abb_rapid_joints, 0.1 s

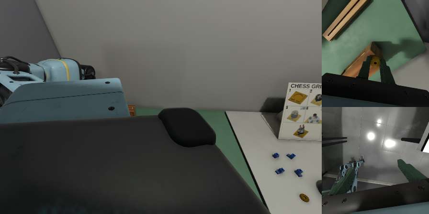R joints 17 116 10 99 118 -98 13, 351 -508 433, 0 0 -100, 0 -100 0, 110. L joints 97 134 -110 81 -81 66 -42, -47 762 121, 1 0 -100, -24 97 0, 24. Torso joints 491. Base. Head 70 40. Camera 78 80 624, 26 72 -64, 94 -34 0
T_ROB_R: MoveAbsJ [16.5,116.2,10.5,98.9,118.0,-97.7,12.8], vmax, fine, tool0;
T_ROB_R: g_MoveTo 110.0;
T_ROB_L: MoveAbsJ [97.5,134.1,-109.8,81.1,-80.9,66.3,-41.9], vmax, fine, tool0;
T_ROB_L: g_MoveTo 23.8;
Set_torso [490.7];
Set_base [0.0,0.0,0.0];
Set_head [69.9,40.1];

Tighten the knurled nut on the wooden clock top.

T_ROB_R: MoveAbsJ [16.4,116.2,10.5,98.9,118.0,-97.7,12.8], vmax, fine, tool0;
T_ROB_L: MoveAbsJ [99.4,134.4,-109.7,80.9,-82.4,67.8,-68.9], vmax, fine, tool0;
T_ROB_L: g_MoveTo 17.7;
Set_base [0.1,-0.1,0.0];
